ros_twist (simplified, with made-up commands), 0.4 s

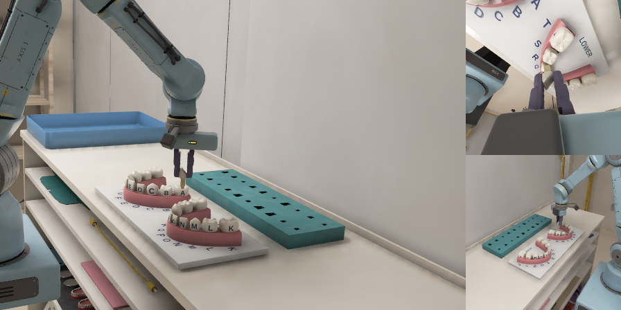R 443 -87 134, 0 0 -100, 87 -49 0, 15. Base. Camera -87 -1200 471, 50 84 -23, 87 -50 6

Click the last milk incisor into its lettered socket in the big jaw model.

twist: {linear: {x: -0.082, y: -0.077, z: -0.078}, angular: {x: -0.02, y: 0.00, z: -0.21}}
gripper: {position: 0.000}
cmd_vel: {linear: {x: 0.000, y: 0.000}, angular: {z: 0.000}}
